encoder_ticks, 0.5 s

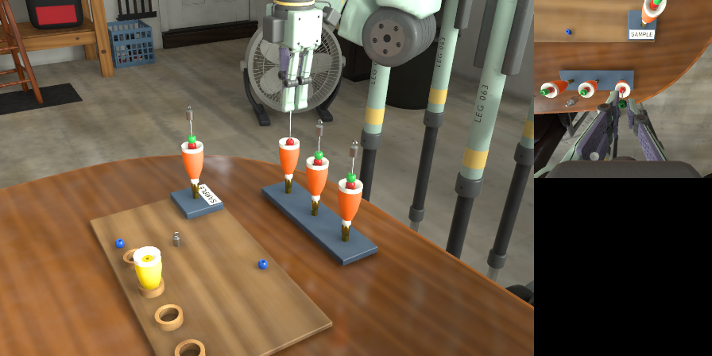R joints 72 105 -60 138 -57 98 -102, 496 10 959, 0 -1 -100, -10 -99 1, 12. Torso joints 610. Base. Camera 1004 630 1258, -52 -70 -49, -80 59 1
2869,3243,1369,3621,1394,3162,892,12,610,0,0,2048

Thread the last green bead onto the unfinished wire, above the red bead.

2870,3213,1304,3663,1327,3129,905,10,610,0,0,2048
